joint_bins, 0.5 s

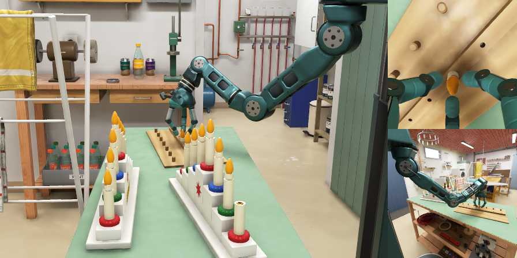R joints 28 40 83 34 -98 134, 568 -194 59, 0 0 -100, -86 -51 0, 30, tips 0 -23 152, 20 11 153, -21 12 152. Torso joints 601. Base. Camera 343 1350 479, 11 -96 -25, -99 -12 1

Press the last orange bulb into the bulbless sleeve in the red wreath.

128 124 123 127 135 123 20 128 135 128 122 125 128 133 125 128 128 128 128 128
